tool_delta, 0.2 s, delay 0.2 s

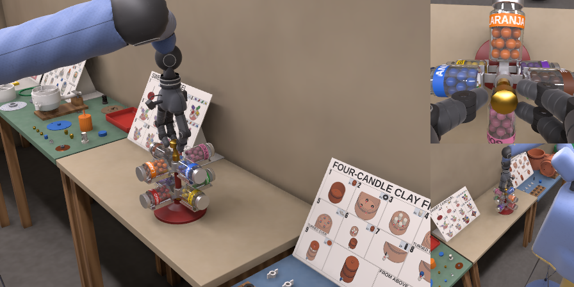R -152 661 1487, -1 100 0, -57 -1 82, 33, tips 0 -29 176, 15 27 178, -15 27 178. Base. Camera 899, -2 41 91, 100 5 0

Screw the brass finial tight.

R498501500500501408501t500500500i500500500m500499500 B500500500
